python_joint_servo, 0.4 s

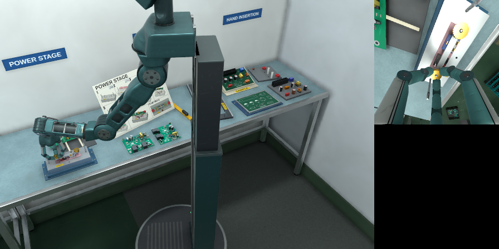R joints 4 33 67 -38 -83 -113, 577 -107 83, 0 -1 -100, -30 95 -1, 17, tips 0 -17 152, 14 8 151, -16 9 152. Torso joints 741. Base. Camera 27 1038 1145, -5 -78 -62, -100 7 -1
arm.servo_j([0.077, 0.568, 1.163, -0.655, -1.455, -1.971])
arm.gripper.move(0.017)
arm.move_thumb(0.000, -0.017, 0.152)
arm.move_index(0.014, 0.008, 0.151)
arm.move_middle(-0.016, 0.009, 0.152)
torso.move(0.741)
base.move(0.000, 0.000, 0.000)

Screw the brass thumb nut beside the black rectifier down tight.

arm.servo_j([0.078, 0.573, 1.151, -0.657, -1.455, -1.963])
arm.gripper.move(0.016)
arm.move_thumb(0.000, -0.018, 0.152)
arm.move_index(0.014, 0.008, 0.152)
